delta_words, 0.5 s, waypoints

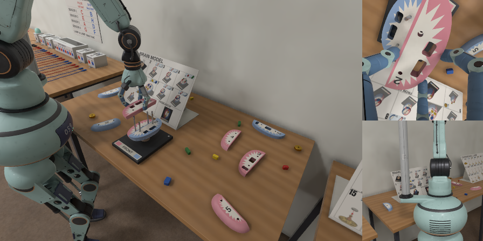R -165 418 700, 0 100 0, -78 0 63, 64, tips 0 -46 147, 32 18 146, -33 19 146. Base. Camera 598, 2 58 81, 100 -4 0

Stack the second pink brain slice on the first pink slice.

R right 1 down 10 away 3 tipnear 1 cw 1 tipright 1 close 15t500516498i497491499m505489498
